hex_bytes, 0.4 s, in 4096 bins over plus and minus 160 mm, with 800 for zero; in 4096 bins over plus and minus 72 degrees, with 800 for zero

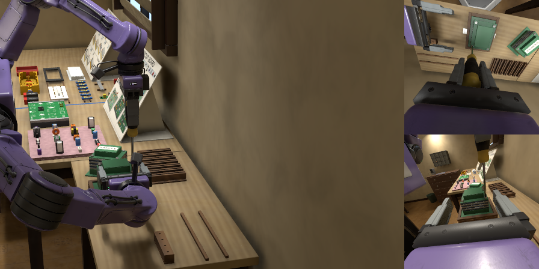R -195 669 1528, -27 0 96, 96 0 27, 94. L -175 555 1613, 1 100 0, -24 0 97, 33. Base. Camera 1591, 1 35 94, 100 -2 0

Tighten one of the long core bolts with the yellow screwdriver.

80080080080080080000082D8088007FF7F9C9AFFF800800800
